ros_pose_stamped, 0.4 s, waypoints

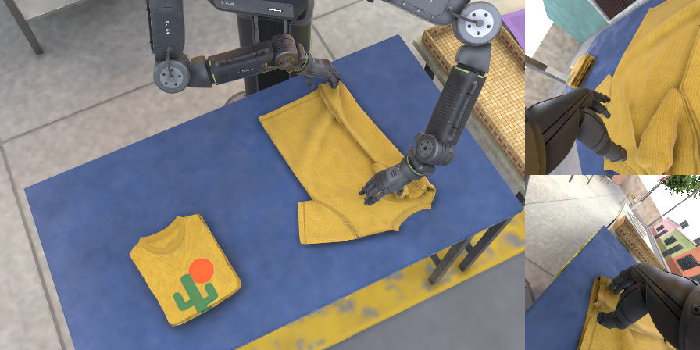R 99 177 823, 10 11 -99, -46 89 5, 40, tips 12 13 104, 18 65 105, 3 65 105, -11 65 102, -23 68 92. L 412 390 837, 13 5 -99, -33 95 0, 69, tips 5 -1 104, 19 -97 101, 3 -70 106, -10 -90 102, -24 -87 86. Base. Camera 1095 270 2268, -42 -12 -90, -20 98 -4
right_pose: {position: {x: 0.0991, y: 0.1773, z: 0.8229}, orientation: {x: -0.232, y: 0.970, z: 0.042, w: 0.060}}
right_gripper: {position: 0.0399}
right_thumb: {thumb_x: 0.0125, thumb_y: 0.0130, thumb_z: 0.1042}
right_index: {index_x: 0.0177, index_y: 0.0655, index_z: 0.1050}
right_middle: {middle_x: 0.0034, middle_y: 0.0654, middle_z: 0.1052}
right_ring: {ring_x: -0.0106, ring_y: 0.0654, ring_z: 0.1020}
right_little: {little_x: -0.0231, little_y: 0.0676, little_z: 0.0919}
left_pose: {position: {x: 0.4125, y: 0.3898, z: 0.8372}, orientation: {x: -0.165, y: 0.984, z: 0.011, w: 0.069}}
left_gripper: {position: 0.0694}
left_thumb: {thumb_x: 0.0047, thumb_y: -0.0015, thumb_z: 0.1040}
left_index: {index_x: 0.0189, index_y: -0.0974, index_z: 0.1006}
left_middle: {middle_x: 0.0030, middle_y: -0.0696, middle_z: 0.1057}
left_ring: {ring_x: -0.0103, ring_y: -0.0901, ring_z: 0.1024}
left_little: {little_x: -0.0235, little_y: -0.0869, little_z: 0.0863}
base: {forward: 0.0000, left: 0.0000, turn_left: 0.000}

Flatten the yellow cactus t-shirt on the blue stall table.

right_pose: {position: {x: 0.1080, y: 0.1691, z: 0.8347}, orientation: {x: -0.233, y: 0.970, z: 0.032, w: 0.063}}
right_gripper: {position: 0.0477}
right_thumb: {thumb_x: 0.0125, thumb_y: 0.0090, thumb_z: 0.1042}
right_index: {index_x: 0.0177, index_y: 0.0695, index_z: 0.1050}
right_middle: {middle_x: 0.0034, middle_y: 0.0694, middle_z: 0.1052}
right_ring: {ring_x: -0.0106, ring_y: 0.0704, ring_z: 0.1019}
right_little: {little_x: -0.0231, little_y: 0.0716, little_z: 0.0919}
left_pose: {position: {x: 0.4146, y: 0.3889, z: 0.8454}, orientation: {x: -0.165, y: 0.984, z: 0.011, w: 0.062}}
left_gripper: {position: 0.0562}
left_thumb: {thumb_x: 0.0127, thumb_y: -0.0045, thumb_z: 0.1050}
left_index: {index_x: 0.0172, index_y: -0.0751, index_z: 0.1053}
left_middle: {middle_x: 0.0030, middle_y: -0.0716, middle_z: 0.1057}
left_ring: {ring_x: -0.0103, ring_y: -0.0733, ring_z: 0.1025}
left_little: {little_x: -0.0234, little_y: -0.0756, little_z: 0.0920}
base: {forward: 0.0000, left: -0.0002, turn_left: 0.000}
